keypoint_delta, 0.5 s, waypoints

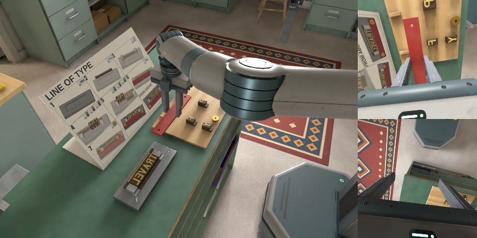R 375 509 888, 0 100 0, -37 0 -93, 128. L -42 673 647, -3 100 -4, 88 1 -48, 37. Camera 1604, -2 74 67, 100 3 0

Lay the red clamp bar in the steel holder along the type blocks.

R500500500500499500500500500 L451501316474500524539501489
